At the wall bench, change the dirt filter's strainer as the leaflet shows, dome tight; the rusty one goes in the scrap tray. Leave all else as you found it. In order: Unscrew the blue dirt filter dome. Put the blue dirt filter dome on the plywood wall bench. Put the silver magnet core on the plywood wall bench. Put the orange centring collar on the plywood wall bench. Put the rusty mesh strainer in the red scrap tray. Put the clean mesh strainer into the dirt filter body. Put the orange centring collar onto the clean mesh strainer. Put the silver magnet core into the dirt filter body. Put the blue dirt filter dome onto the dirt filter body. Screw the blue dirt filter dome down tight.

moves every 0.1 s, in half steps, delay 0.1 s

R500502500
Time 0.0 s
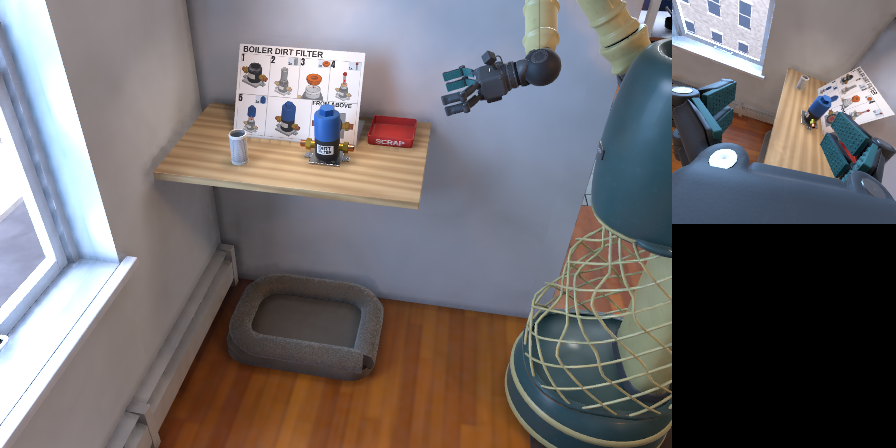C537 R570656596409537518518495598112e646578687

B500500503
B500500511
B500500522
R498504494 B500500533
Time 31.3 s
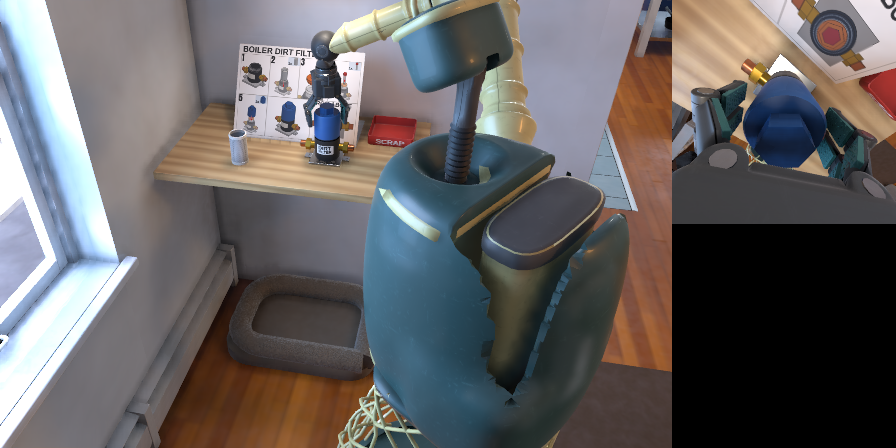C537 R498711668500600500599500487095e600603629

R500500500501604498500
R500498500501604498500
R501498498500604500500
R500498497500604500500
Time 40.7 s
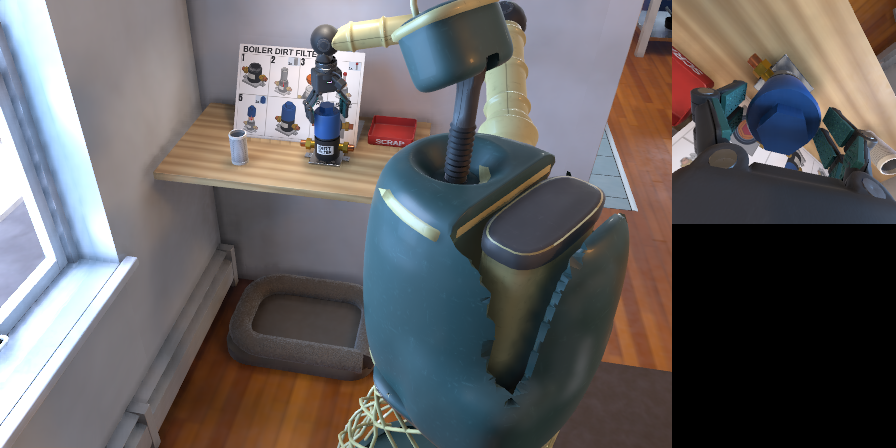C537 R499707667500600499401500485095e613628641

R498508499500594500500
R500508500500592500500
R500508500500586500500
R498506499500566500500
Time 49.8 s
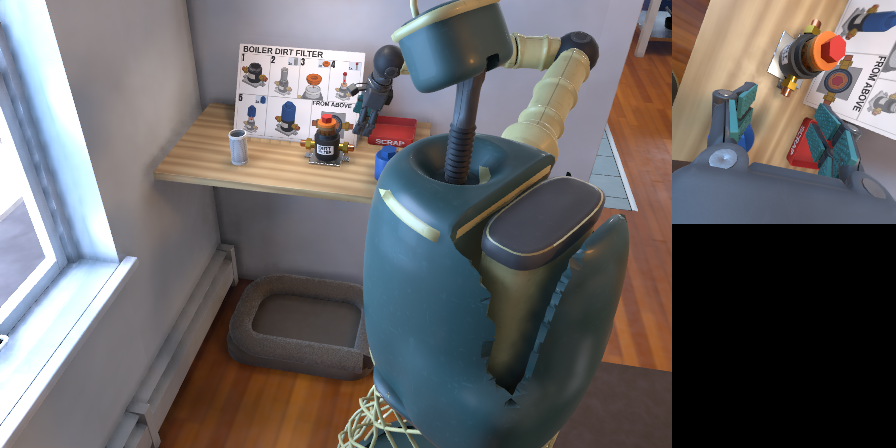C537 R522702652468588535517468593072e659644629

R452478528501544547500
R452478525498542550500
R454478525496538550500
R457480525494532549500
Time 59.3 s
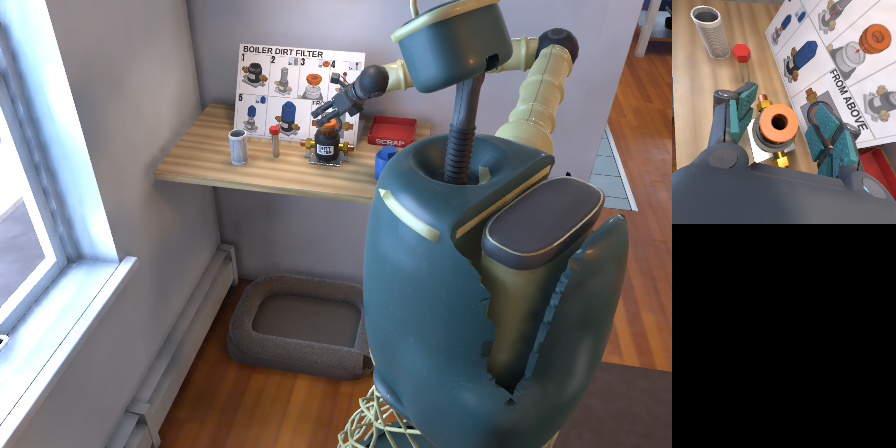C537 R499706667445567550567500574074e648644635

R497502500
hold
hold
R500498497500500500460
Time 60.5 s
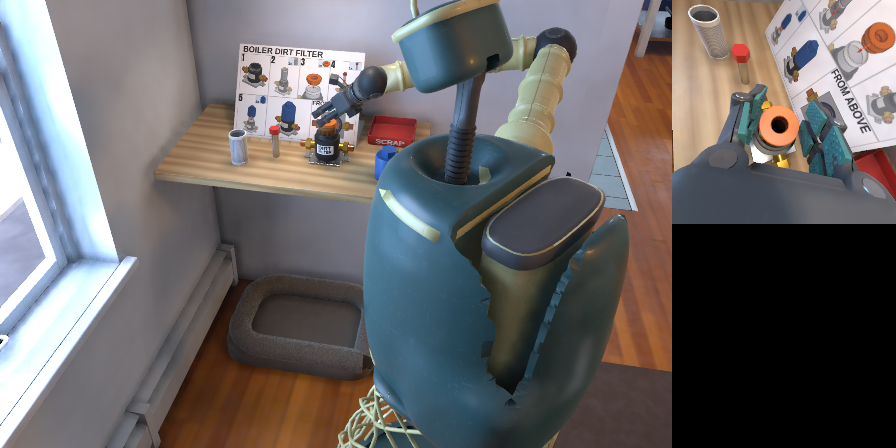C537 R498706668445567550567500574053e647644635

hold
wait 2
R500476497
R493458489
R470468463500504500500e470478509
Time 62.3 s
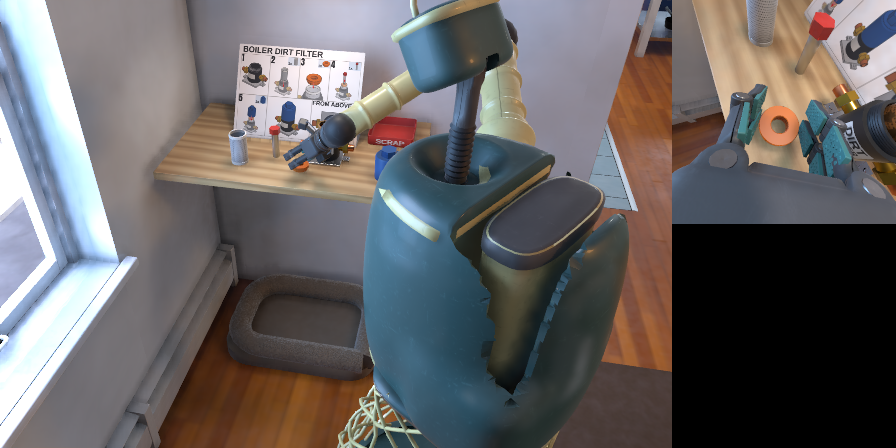C537 R478728642449567554572500569053e611641646

hold
hold
R500510497
R500520497
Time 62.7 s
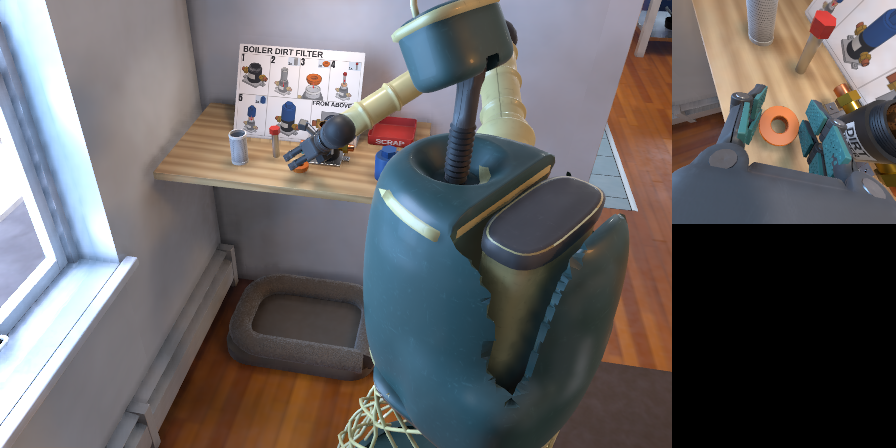C537 R477729642449567554572500569053e610642646

R500524500
R500522500
R500516497
R500510497502500501526
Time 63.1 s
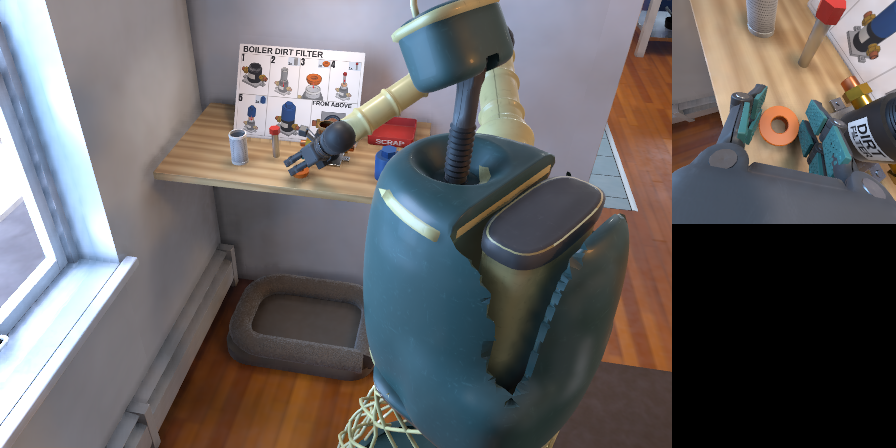C537 R478734642449567554572500569053e609644647

hold
hold
hold
hold
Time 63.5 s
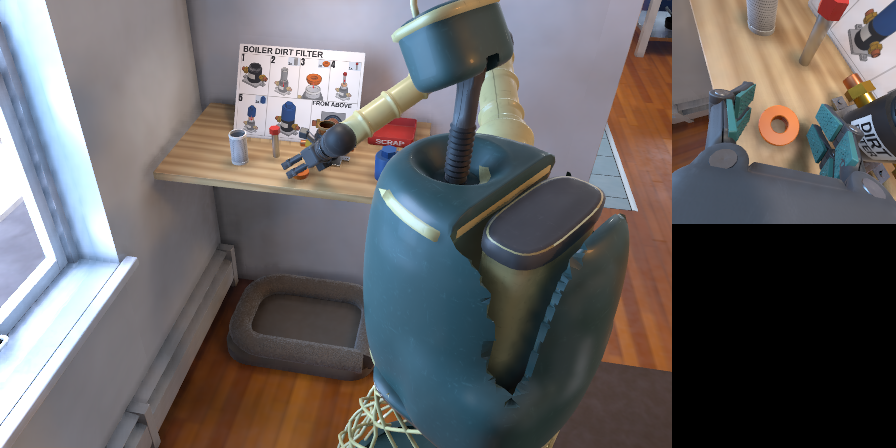C537 R478734642448566554572500569079e609645647

hold
R500478500
R500452500
R503430500
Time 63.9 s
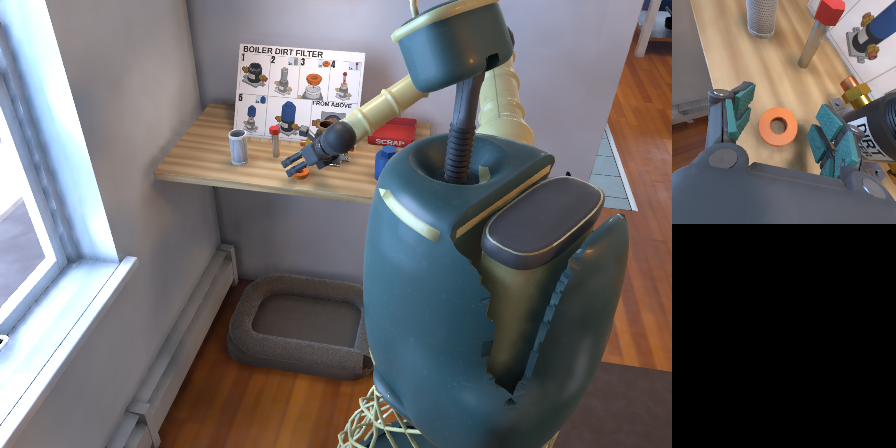C537 R478730642448566554572500569079e611642646

R504416501
R511410506
R517412511
R531416519501498498500
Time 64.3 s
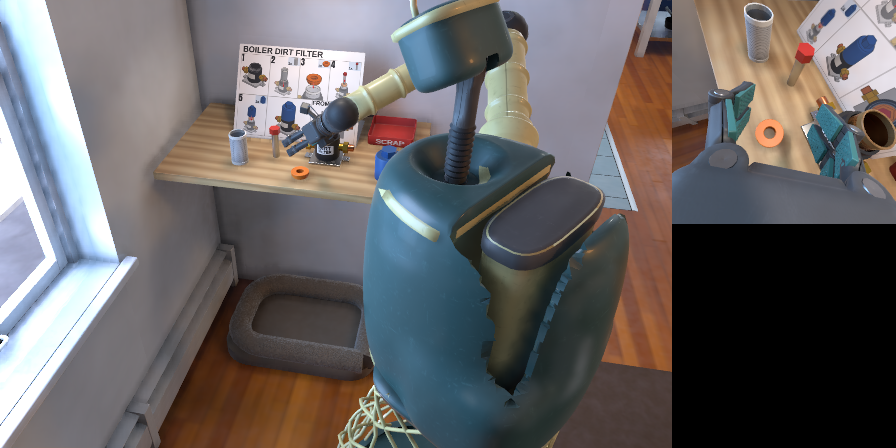C537 R481709644448566554572500569079e619634642

R544424528501496498509e583498477
R563446540500496500500
R577470551500494500500
R580492554502494501500
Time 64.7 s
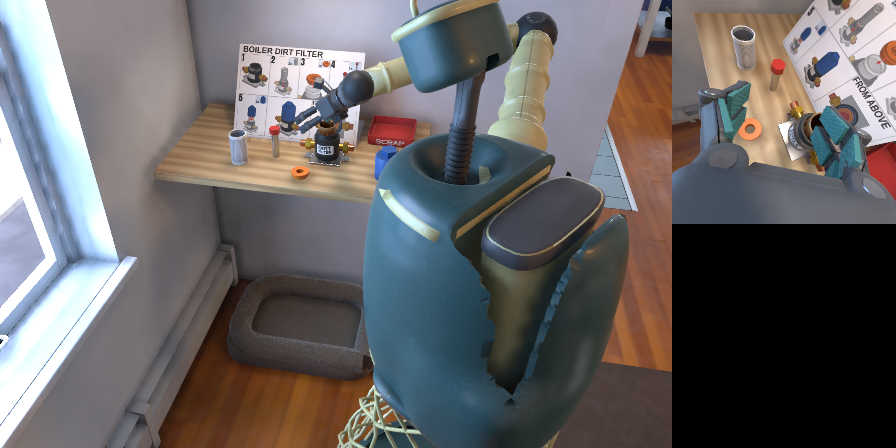C537 R495699653446566552569500572088e640637636

R577506548502494501500
R557516535
R535516523500498500500
R514514511
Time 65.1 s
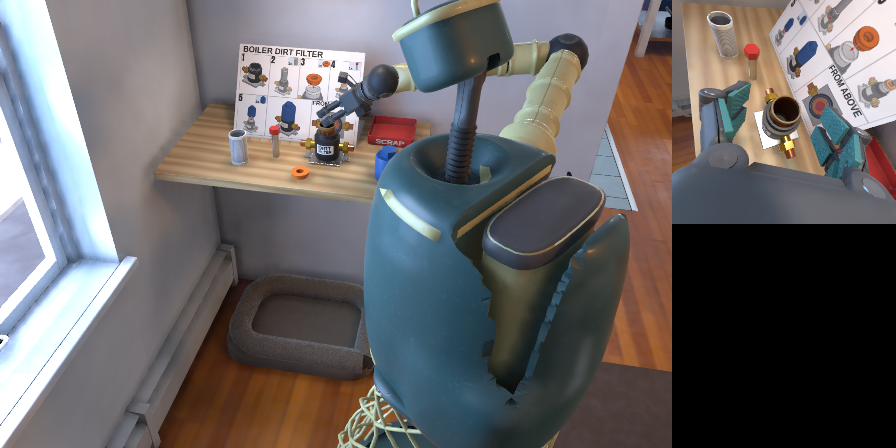C537 R506702660444566550567500574088e656649632

R503508503
hold
hold
hold
R491508505500500500485
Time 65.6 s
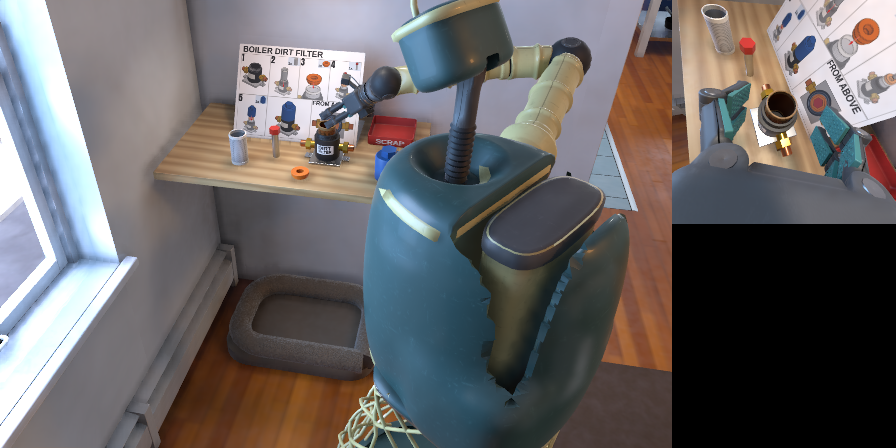C537 R506703661444566551567500574088e657649631

R482520513
R471530523
R470534527
R474528523502498501500
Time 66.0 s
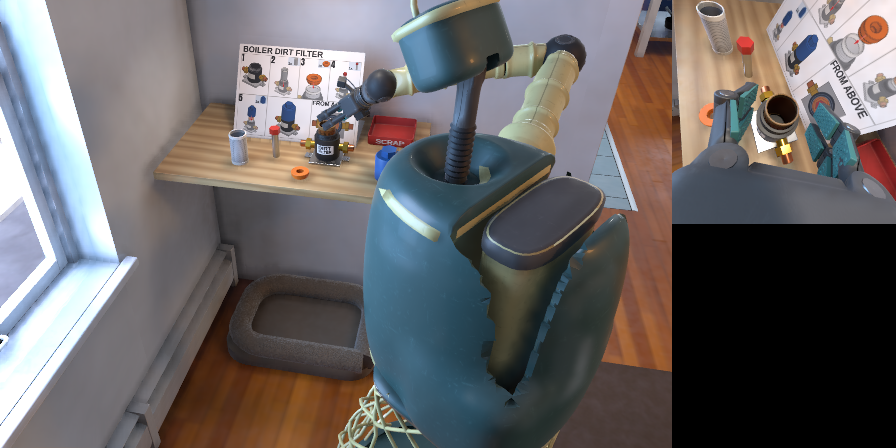C537 R501709665444566551567500574073e650647634

R483520515
R489510507
R495504503
hold
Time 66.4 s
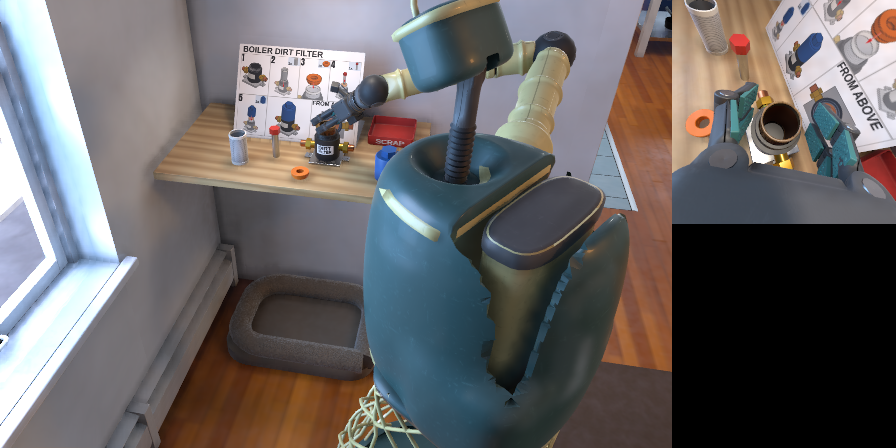C537 R498712667443565550567500575073e647647636

hold
R500500497500500500460
R498500499500500500460
R498500499500500500460
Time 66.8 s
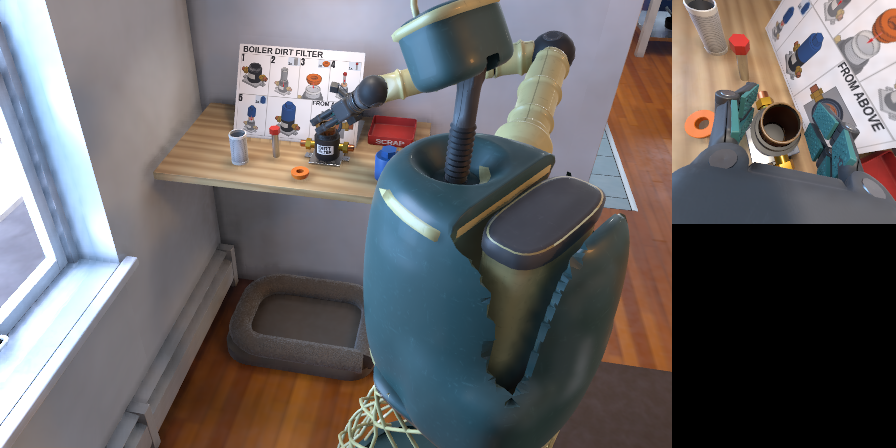C537 R498712668443565550567500575055e647647636

R500498500500500500460
R500498500500500500490
R498498499500500500490
R500500497500500500490
R500500497
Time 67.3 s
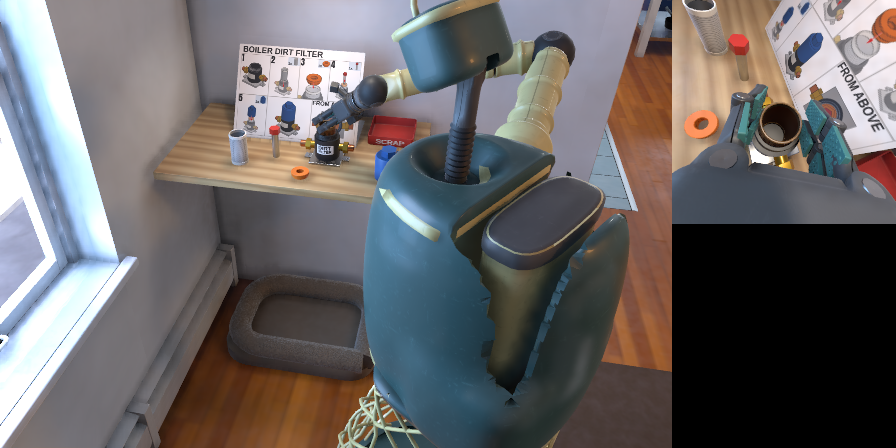C537 R498712668443565550567500575052e647647636

hold
hold
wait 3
R498474499
R498448499
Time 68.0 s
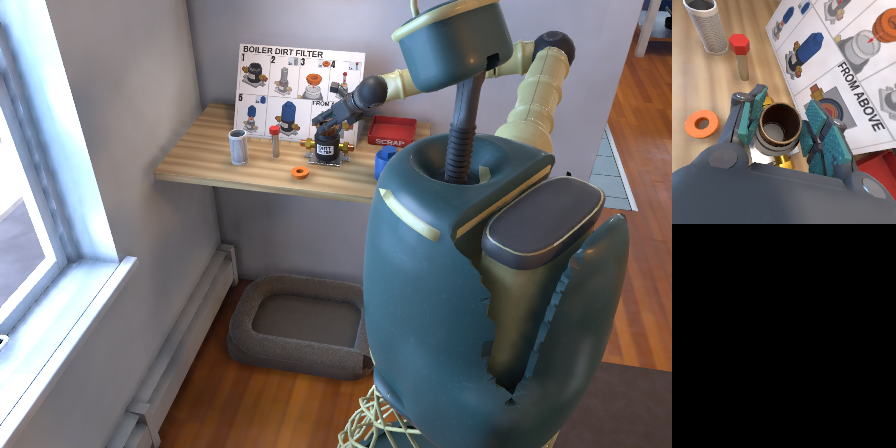C537 R498710668443565550567500575052e648646636

R500426497
R501414498
R507410503501504498500
R520418513500508500500
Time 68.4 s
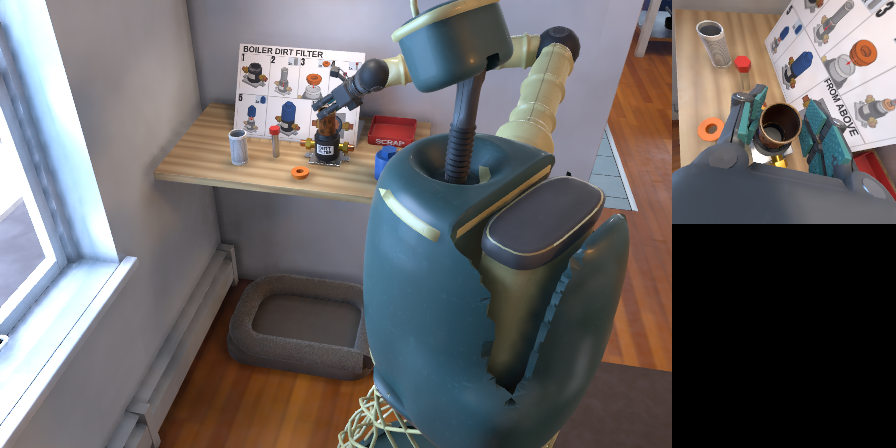C537 R499695668443565551567500574052e650641633

R546442532500516500500e532510485
R572466548500524500500e545528482
R587484557500528500500e549538480
R592492561501530498500e549542480
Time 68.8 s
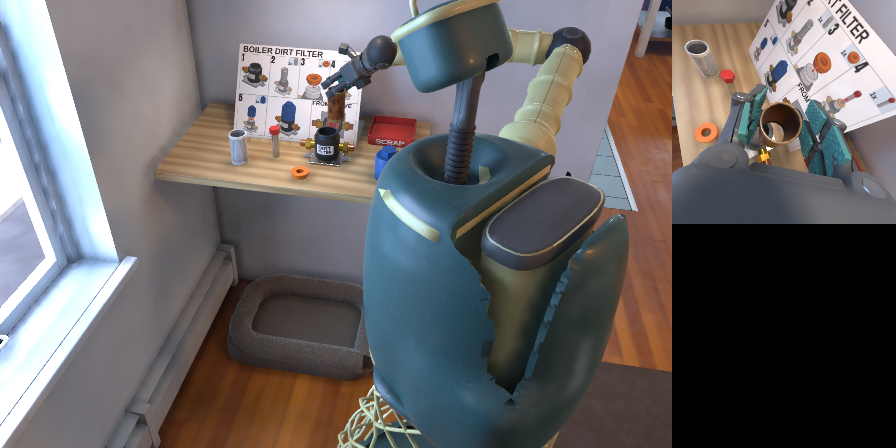C537 R513684677452565558578501563052e659646629

R592496561501532498500
R595498561501534498500
R595502561500534500500
R592506561502532501500
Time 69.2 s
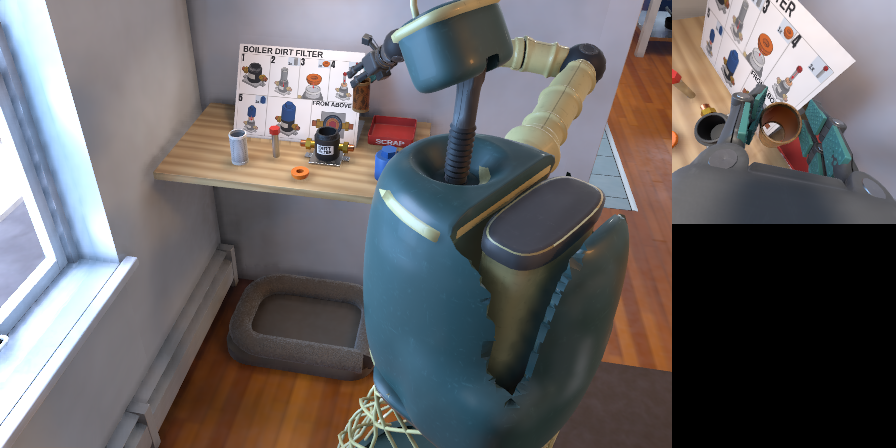C537 R533684691467566568590501543052e669655625

R586518556501530498500
R578532550501528498500
R560548540501522498500
R543562529501516498500
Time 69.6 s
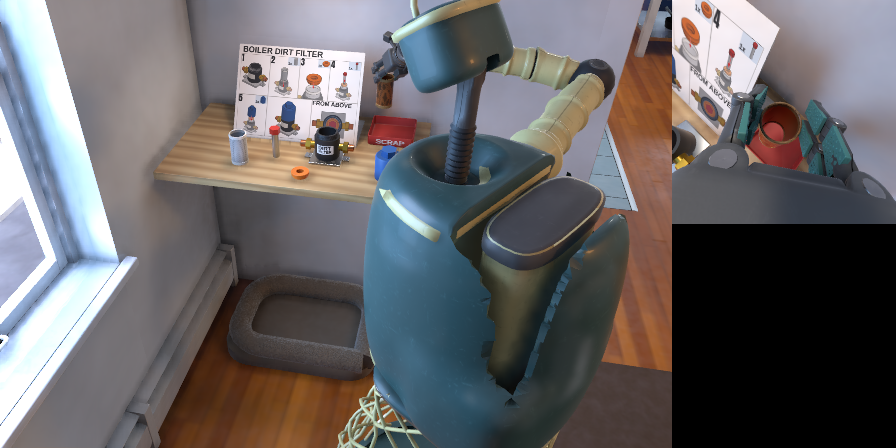C537 R550690702481566573597500525052e674663622

R526560516
R511546506502504501500
R503526500
R500512497
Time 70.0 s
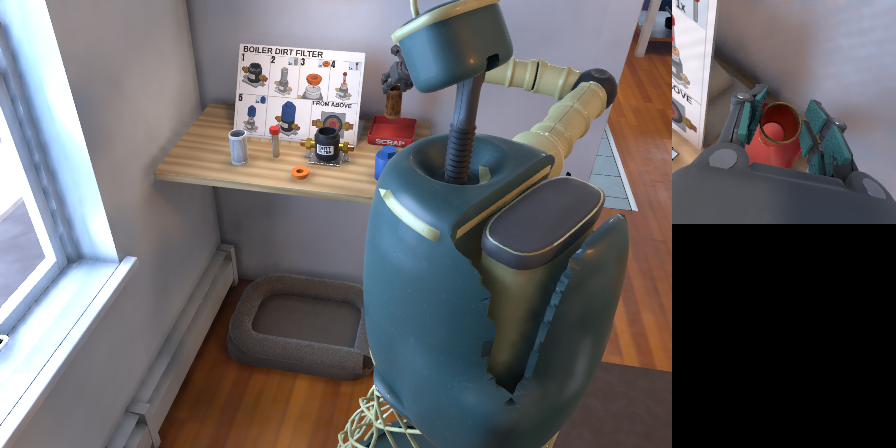C537 R553701704484565574598500521052e675667621

hold
R498500499
hold
hold
R498514499
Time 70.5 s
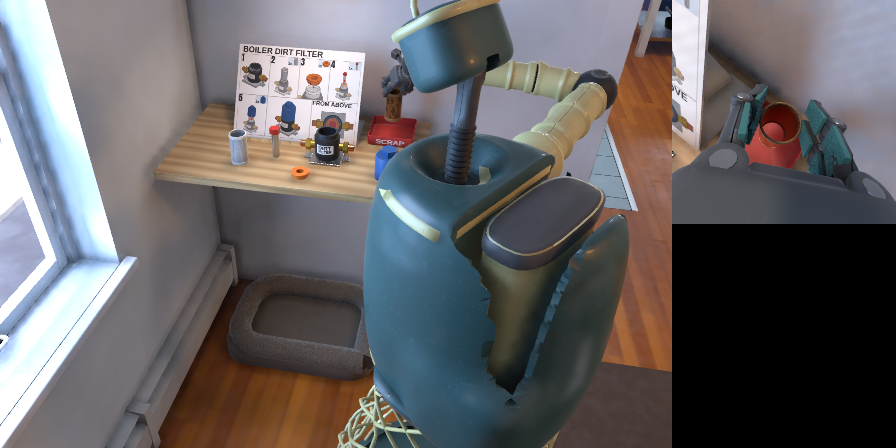C537 R553701704484565574598500521052e675667621

R498532499
R498544499
R498548499
R500544497
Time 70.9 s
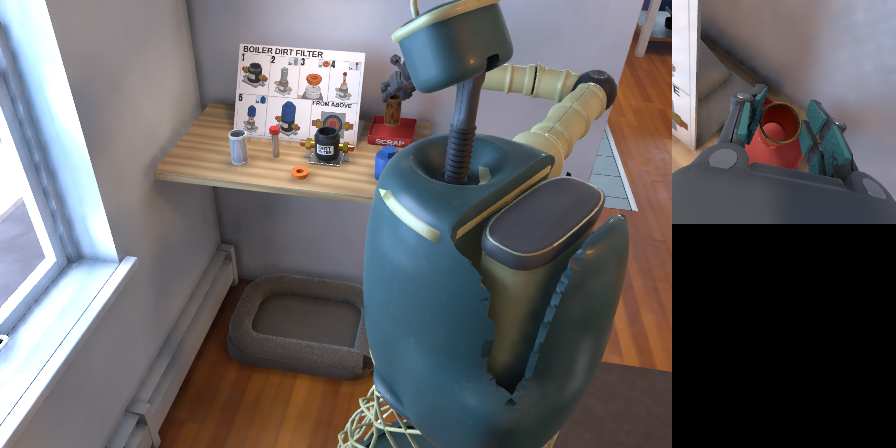C537 R553709704484565574598500521052e675668622

R498534499
R500522497498500499500
R498512499498500499525
hold
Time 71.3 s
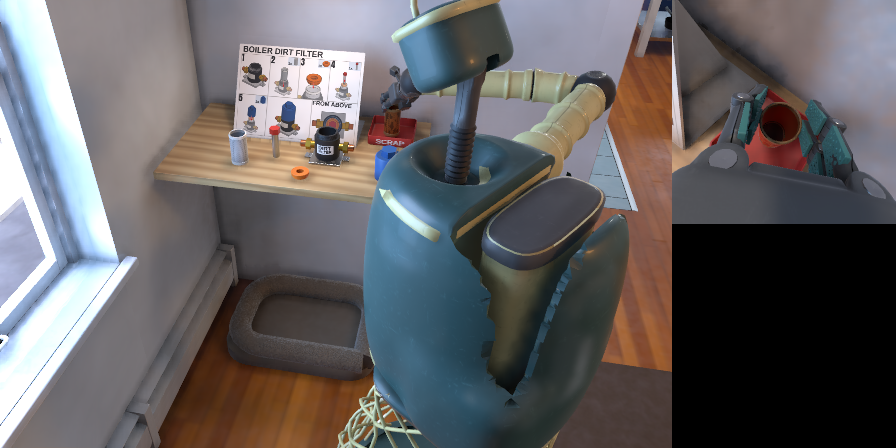C537 R553716704484566574598500521053e675668622

hold
hold
hold
hold
R500476497
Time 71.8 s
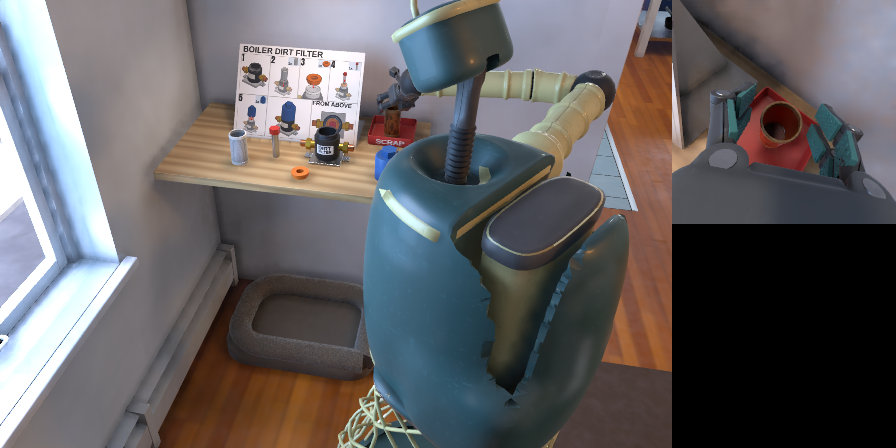C537 R553716704484566574598500521077e675668622

R497450497
R479436491500496500500
R457436481500494500500
R428450471501490498500
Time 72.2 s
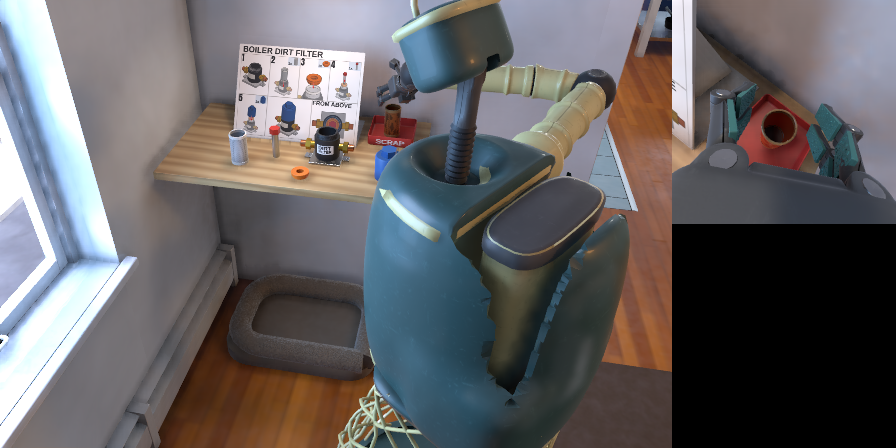C537 R550706703483566573597500523077e673664623

R409472463501486498511
R399488460500484500500
R397496459500484500500
R397498459502482501500e432446530
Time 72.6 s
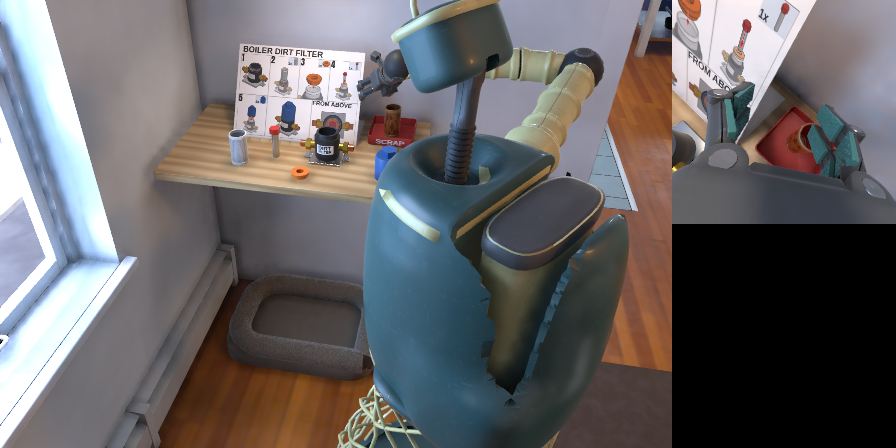C537 R528700694475565571594499534088e659649630

R396500457502482501500e427456531
R396498458499482502500
R397500459499484502500
R397498459502484501500
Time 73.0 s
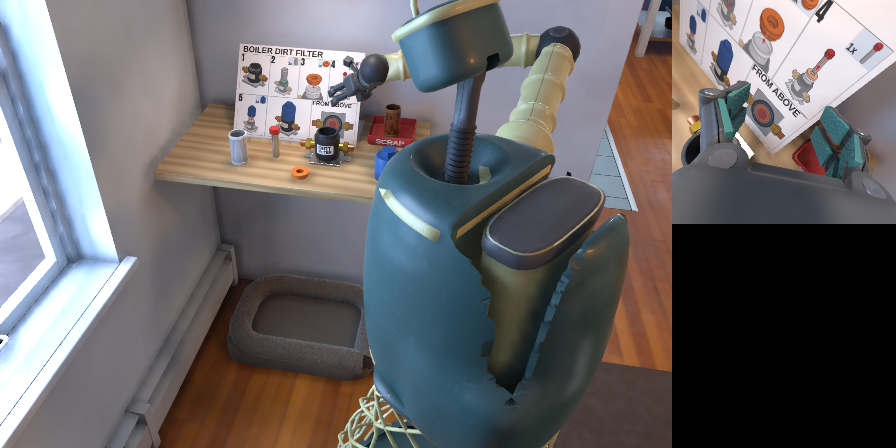C537 R509700686467565568590500544088e643639636

R396500457502482501500
R396498457500482500500
R396498457500482500500
R396498457500482503500
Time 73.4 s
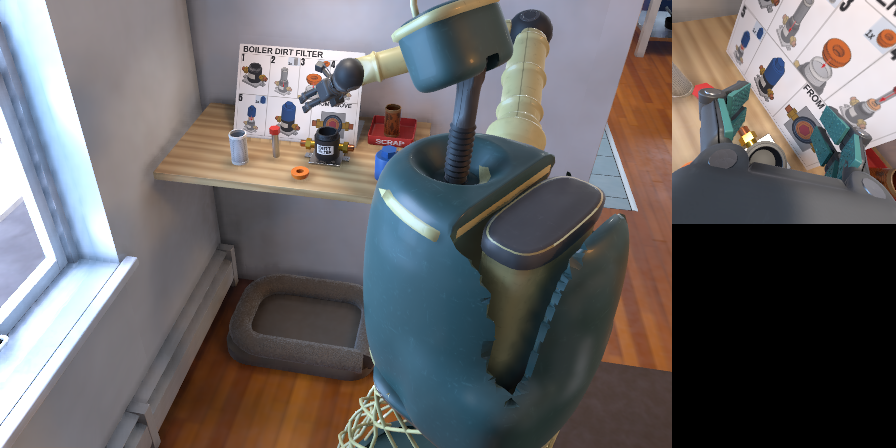C537 R486700677459565564584499554088e623630640

R397500459500482503500
R397500459500482500500
R397498459500484500500
R397500459502484501500
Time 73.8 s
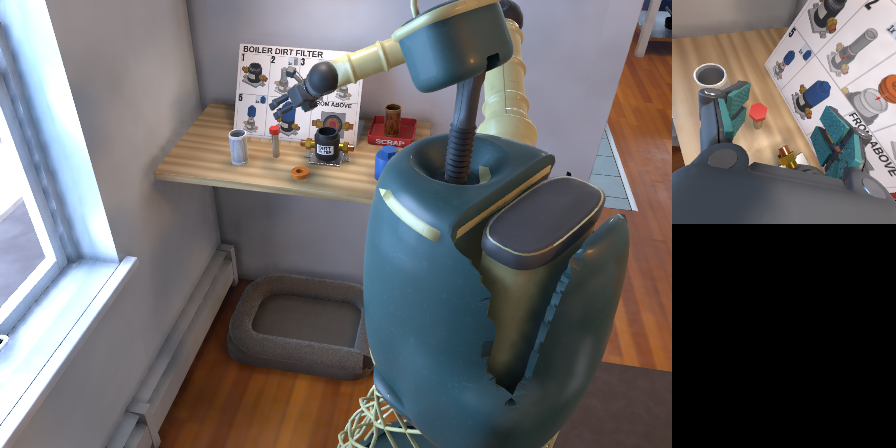C537 R464700668451565559576499565088e603625641

R402504460500484503500
R408510462500484503500
R418520468502486501500e431512503
R442528477500490500500
